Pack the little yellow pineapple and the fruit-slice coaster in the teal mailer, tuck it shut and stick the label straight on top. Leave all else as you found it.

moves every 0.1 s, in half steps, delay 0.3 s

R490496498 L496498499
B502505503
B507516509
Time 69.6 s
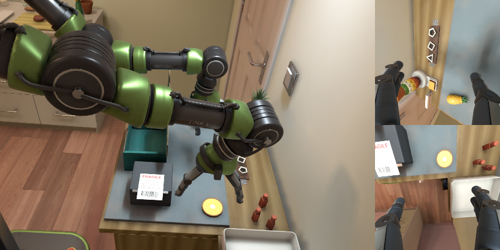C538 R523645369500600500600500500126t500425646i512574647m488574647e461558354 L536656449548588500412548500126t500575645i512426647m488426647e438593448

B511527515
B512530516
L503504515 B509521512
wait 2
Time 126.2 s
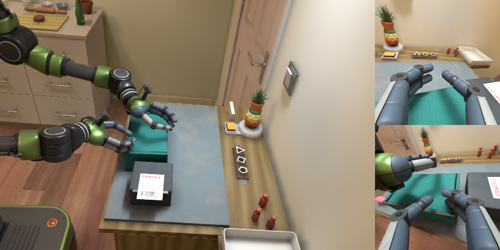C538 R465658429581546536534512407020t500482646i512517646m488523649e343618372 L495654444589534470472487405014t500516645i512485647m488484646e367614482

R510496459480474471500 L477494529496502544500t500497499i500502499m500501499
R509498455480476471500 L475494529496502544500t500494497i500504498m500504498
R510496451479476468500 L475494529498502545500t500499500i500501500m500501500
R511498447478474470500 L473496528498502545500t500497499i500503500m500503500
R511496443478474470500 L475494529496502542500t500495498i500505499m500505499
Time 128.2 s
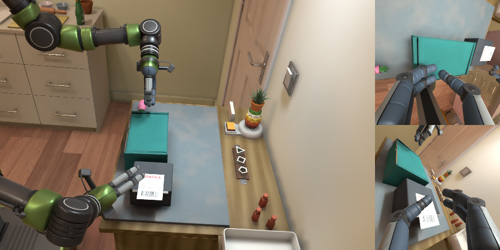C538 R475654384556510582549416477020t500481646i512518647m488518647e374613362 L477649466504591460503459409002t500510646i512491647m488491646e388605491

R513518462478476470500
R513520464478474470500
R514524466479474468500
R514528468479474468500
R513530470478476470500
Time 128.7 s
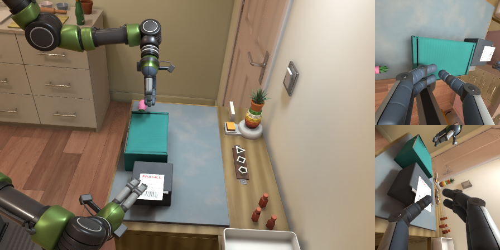C538 R479658375542513590529404500020t500481646i512518647m488518647e385608356 L477649466504591460503460409002t500510646i512491647m488491646e388605491

R513530472480478473500
R509524480483482477500
hold
R499502498495496495500
hold
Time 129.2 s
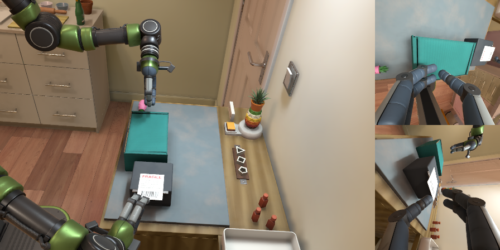C538 R482664369529518594507402517020t500481646i512518647m488518647e394602351 L477649466504591460503460409002t500510646i512491647m488491646e388605491

hold
R498498501
hold
R501502513
R505510532
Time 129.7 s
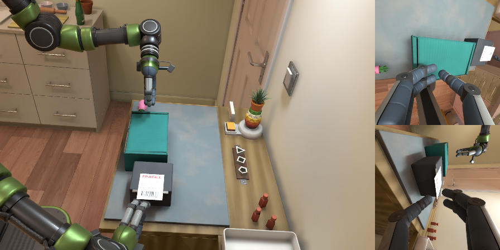C538 R482666367525520595500402521020t500481646i512518647m488518647e397600350 L477649466504591460503460409002t500510646i512491647m488491646e388605491

R507512547502500500500
R509510549
R509504547
R510502545
R506500536
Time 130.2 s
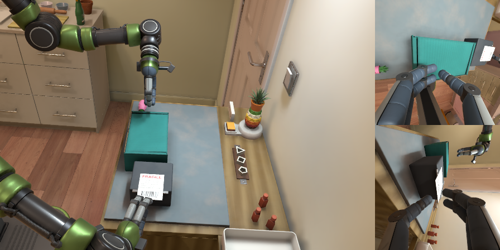C538 R484668373525520595500402520020t500481646i512518647m488518647e398600352 L477649466504591460503460409002t500510646i512491647m488491646e388605491

R503500521
hold
hold
Rt500505500i500495500m500495500
R496496501
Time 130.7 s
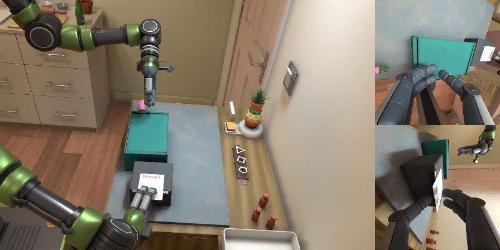C538 R486669381525520595500402520020t500481646i512518647m488518647e399600355 L477649466504591460503460409002t500510646i512491647m488491646e388605491

Rt500505500i500495500m500495500
Rt500505500i500495500m500495500
Rt500505500i500495500m500495500
Rt500505500i500495500m500495500
Rt500505500i500495500m500495500
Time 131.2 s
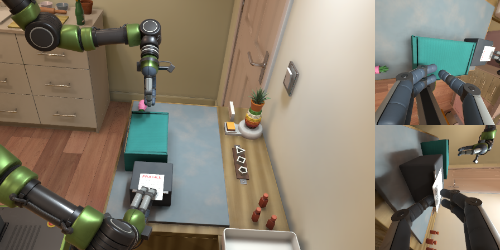C538 R486669381525520595500402520009t500486646i512513647m488513647e398600355 L477649466504591460503460409002t500510646i512491647m488491646e388605491

Rt500505500i500495500m500495500
Rt500502499i500499499m500499499
Rt500504498i500497498m500497498
Rt500507496i500494497m500495497
Rt500508496m500494497
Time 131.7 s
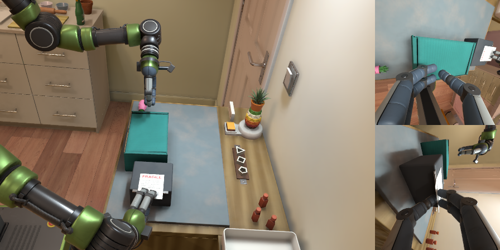C538 R486669380525520595500402520000t500492646i512508647m488508647e398600355 L477649466504591460503460409002t500510646i512491647m488491646e388605491

Ri500493498m500494498
hold
hold
Ri500494497
hold
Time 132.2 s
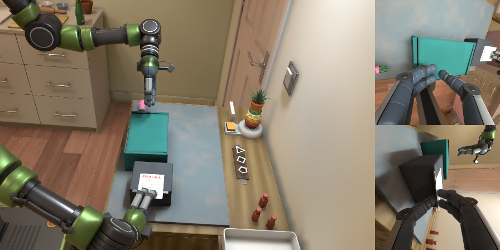C538 R486669381525520595500402520000t500493645i512507647m488507646e399600355 L477649466504591460503460409002t500510646i512491647m488491646e388605491

R496496499
hold
hold
hold
R497482497
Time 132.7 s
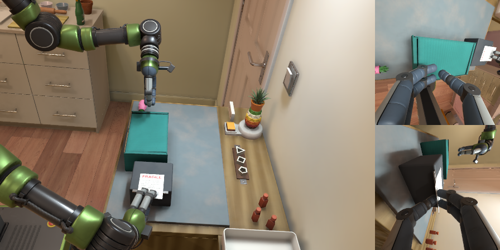C538 R486668381525520595500402520000t500493645i512507646m488507646e398600355 L477649466504591460503460409002t500510646i512491647m488491646e388605491

R497466497
R497456495
R497454497498500500500
R496454507494500499500
R492456523490500498500
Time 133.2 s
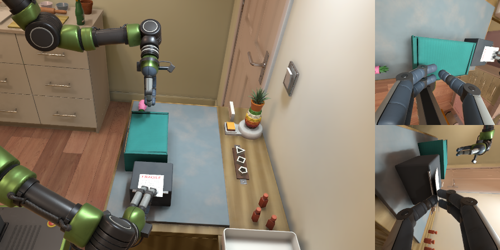C538 R486665380525520595500402520000t500493644i512507646m488507646e397601356 L477649466504591460503460409002t500510646i512491647m488491646e388605491

R489454553486498499500
R485452581484498498500
R483452607482498498500
R480456621482498498500
R480462627482498498500
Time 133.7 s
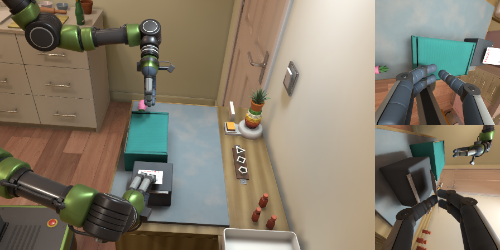C538 R485655385525526593500404527000t500493644i512507646m488507646e389606360 L477649466504591460503460409002t500510646i512491647m488491646e388605491

R482468629482498498500
R483476630482498498500
R483484632480498497500
R483492632480498497500
R484498628478498497500
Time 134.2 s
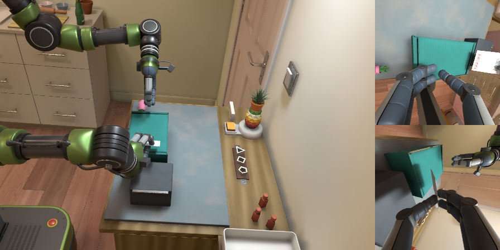C538 R480647416524541588498410543000t500493644i512507646m488507646e379612373 L477649466504591460503460409002t500510646i512491647m488491646e388605491

R486500610480498497500t500506498m500494497
R490500584484498498500
R492500550
hold
hold
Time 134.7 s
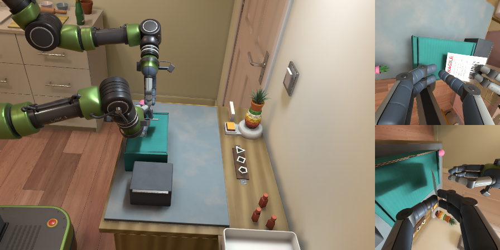C538 R477647442524554580495418557000t500493645i512507646m488507646e380611383 L477649466504591460503459409002t500510646i512491647m488491646e388605491

hold
hold
hold
R499500498
hold
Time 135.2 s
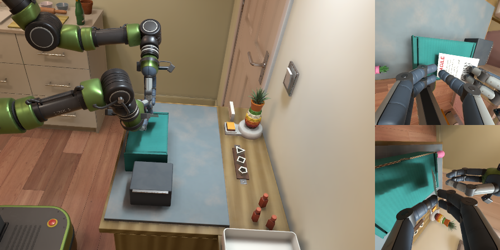C538 R477647445524555580495419558000t500493645i512507646m488507646e380611384 L477649466504591460503459409002t500510646i512491647m488491646e388605491

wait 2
R499514496498500500500
R499530494494498499500 L497500495
R500540490490498500500 L498506481498500500500
R501540486488498499500 L499516463496500499500
R500538484484500498500 L499520451
R498536483482500498500 L498522446496502499500
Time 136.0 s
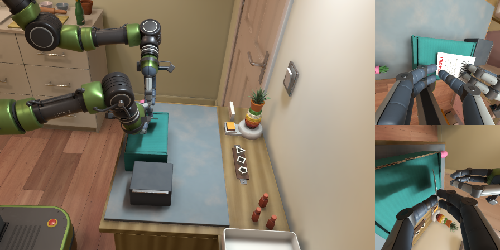C538 R477652444523557578494420560000t500493645i512507646m488507646e381611384 L477649465504591459503459409002t500510646i512491647m488491646e388605491

R499532485478500499500 L499528452496502499500
R498526489478500499500 L499536461
R499516494484502498500 L499544477498500500500
L498548489
L499544498
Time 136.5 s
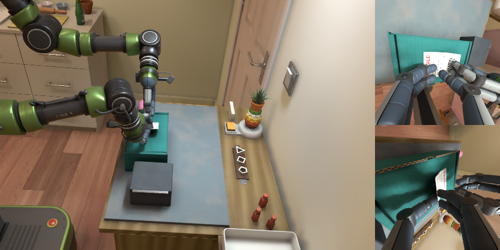C538 R478660440524568569494430571000t500493645i512507646m488507646e381610385 L477656454504590457502457410002t500510646i512491647m488491646e388605487

L498538500
L500522500
L499516498m500497502
Li500494503m500494503
Li500493504m500492504
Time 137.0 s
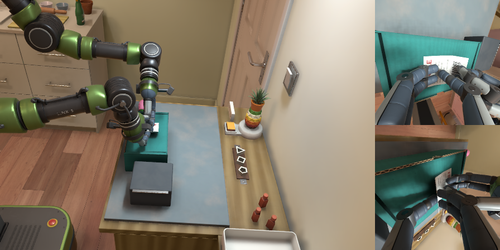C538 R478661440525570567494432573000t500493645i512507646m488507646e381610386 L478663454505590456502456410000t500510646i512494645m488494645e390604487

Li500491504m500491504
Rt500505498i500496499m500495498 Li500490505m500490505
R498496500t500502499i500499499m500498499 L497514495i500489505m500489505
R499494498t500499500i500501500m500501500 L495518497i500488505m500488505
R499494494t500498500i500502500m500502500 Li500487505m500487505
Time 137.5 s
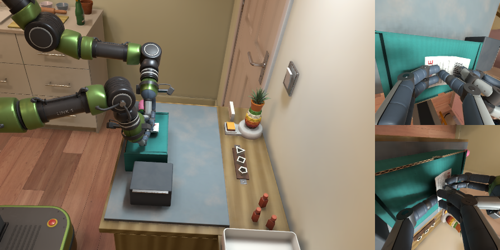C538 R478661440525570567494432573000t500493645i512507646m488507646e381610386 L478664454505590456502456410000t500510646i512496644m488496644e391603487

R499498487t500496500i500503500m500504500 Li500486506m500485506
R499500485t500495500i500504500m500505500 Li500485506m500484506
R500498484t500495500i500504500 Li500484506m500483506
R500496482t500495499 Li500482507m500482507
R500496482i500502500 L495518497i500481507m500480507
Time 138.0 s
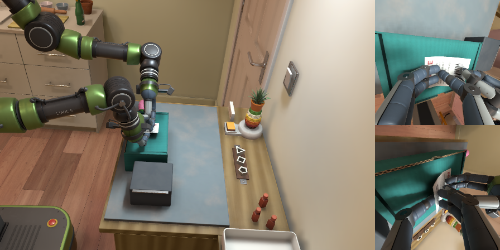C538 R477661439525570567494432573004t500489646i512510646m488510646e381610386 L478664454505590456501456410000t500510646i512496644m488496644e391603487

R502496482t500496499m500501500 Li500479508m500479508
R502494484 Li500477508m500477508
R502494484 Li500476508m500476508
R502494484498500500500 Li500475508m500475508
R502496482t500499500 Li500474508m500474508
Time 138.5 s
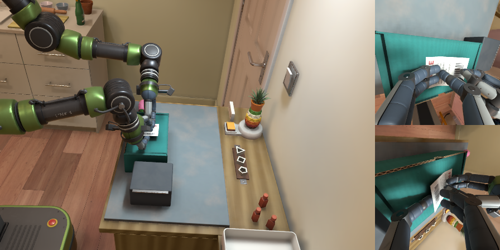C538 R477661438524570567494432573011t500485645i512513646m488513646e381610385 L478664453505590456501456410000t500511646i512496645m488496645e391603487

Li500473507m500473507
R502494484 Li500472507m500472507
Rt500499500 Li500472507m500471507
Rt500501500 Li500471507m500471507
L495524505m500471507
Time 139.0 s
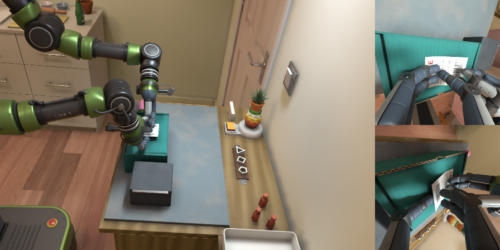C538 R478661436524570567493433574012t500484645i512513646m488513646e381610385 L478663453505589456501455410000t500511646i512495645m488495645e391603487

Li500472506
Rt500501500 Lm500471506
Li500471506m500470506
R501502504
R503502507 Li500470507m500469507
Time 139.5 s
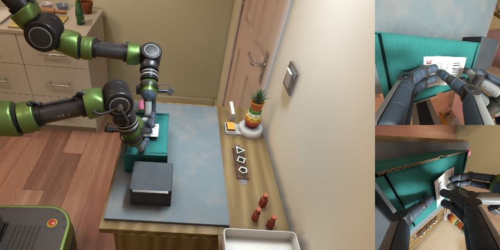C538 R478660434525570567493433574011t500485645i512513646m488513646e381611384 L478663452505590456501456410001t500511646i512493646m488493646e391603487

R504502509
Li500470507m500469507
Li500469507m500468507
hold
hold
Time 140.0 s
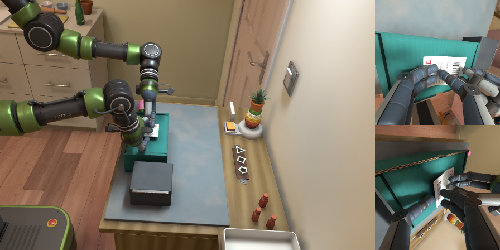C538 R478660435525570567493433574011t500485645i512513646m488513646e381610385 L478663452505590456501456410001t500511646i512492646m488492646e391603487

R501486478t500493500i500508500m500508500 L495516503i500468507m500467507
R501472451t500484500i500516500m500516500 L495506495
R502460431t500481500i500519500m500519500 L495498488i500468506
R501456426t500486500 L495490486i500471505m500470505
R501456428 L495482486510500502500i500475504m500475504
R500456432m500503500 L495478486518500500500i500482502m500480502
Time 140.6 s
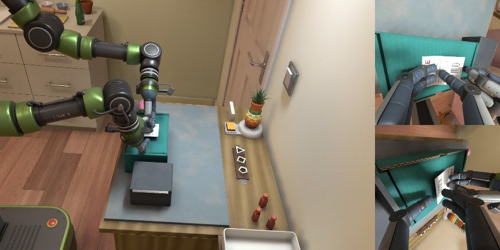C538 R478658432525570567494433574022t500480645i512519646m488519646e381611383 L478662451505590456501456410004t500511646i512489648m488489647e391603487

R501456436 L494482480531500501500i500489501m500488501
R500456438 L494488472539498501500m500497500
R498458440 L497498460543498500500i500520497m500520497
R498464446 L498510456545498500500i500525495m500525495
R499476463 L498520465545498500500i500523495m500523495
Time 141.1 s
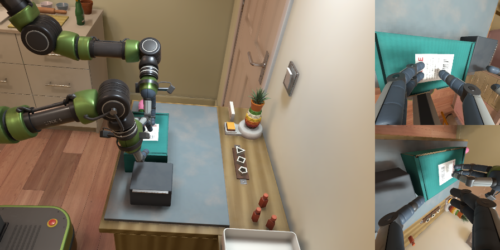C538 R479648415524570567493433574050t500466645i512533646m488533646e380612378 L478658448504595468502468405029t500511646i512464652m488463652e389605482

L499526477543498500500
L500528490531500501500i500505498
L500526498
L497518503
hold
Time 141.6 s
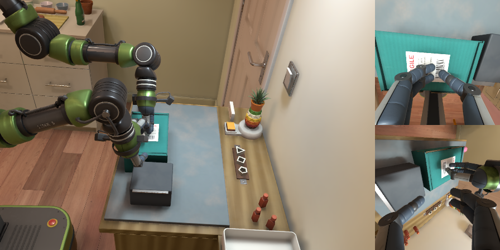C538 R479642405525570567493432573050t500466645i512533646m488533646e381611375 L478661441503600499503499400005t500511646i512488647m488488648e390604475

L497508505m500501500
L497502505t500502501
L495494503m500501499
L495484505t500507501i500496500m500496499
L495466505498500500500t500516501i500487500m500487500
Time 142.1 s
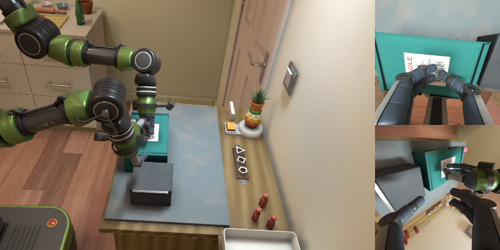C538 R479642405525570567493433574050t500466645i512533646m488533646e381611375 L478663440503600505503505400002t500510645i512490646m488490647e391602473

L495448511496500499500t500521500i500479500m500479500
L493442537486500499500t500518499i500480500m500480500
L492442566473500500500t500511499
L495446591463500499500m500493500
L495448600459502499500
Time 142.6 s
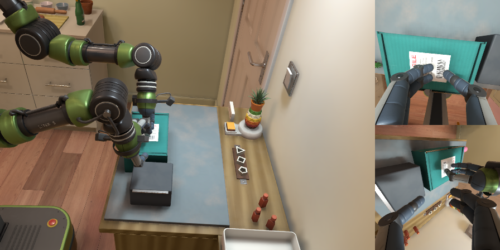C538 R480642406524570567494433574050t500466645i512533646m488533646e381611375 L478658441503600504503504400026t500523646i512480647m488481647e390603473

L494452601459502499500
L493452599461502499500
L493456589465502500500
L495462573469502501500
L498476545
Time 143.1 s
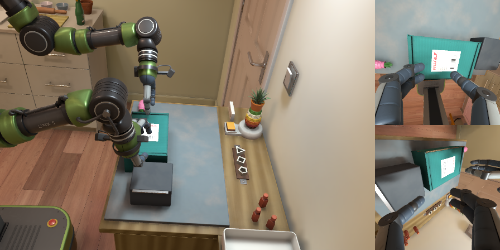C538 R479642406524570567494433574050t500466645i512533646m488533646e381611375 L477646459504598478502478402050t500534645i512467647m488467646e388605485

L497490520492500500500
hold
hold
hold
hold
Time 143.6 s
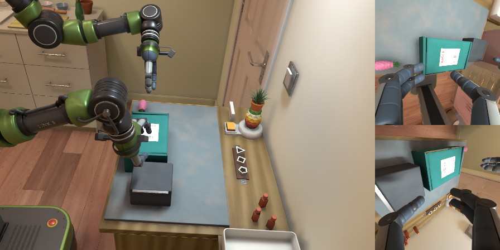C538 R479642406524570567494433574050t500466645i512533646m488533646e381611375 L476639473504591459501459409050t500534645i512467646m488467646e389604494

L498498500
R495498497 L496498499
R495498495 L497498497
R495498495
hold
hold
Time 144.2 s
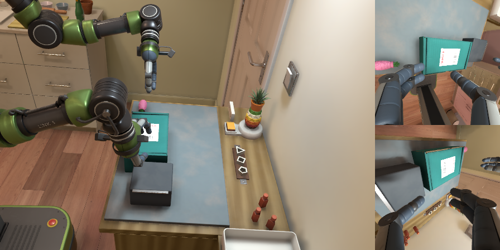C538 R479642405524570567494433574050t500466645i512533646m488533646e380612375 L476639473504591459501459409050t500534645i512467646m488467646e389604494

hold
hold
hold
hold
hold
